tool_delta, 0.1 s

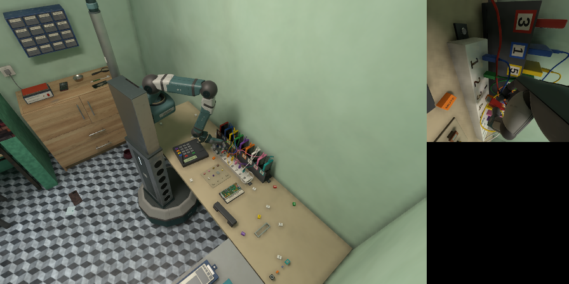R 85 1177 1003, 43 59 -68, 84 0 54, 2, tips 18 35 106, 19 60 107, 6 45 63. Base. Camera 1249, 1 73 69, 100 -1 0

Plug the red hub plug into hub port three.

R500500500500500500498t501511494i502490495m500500500 B500500500
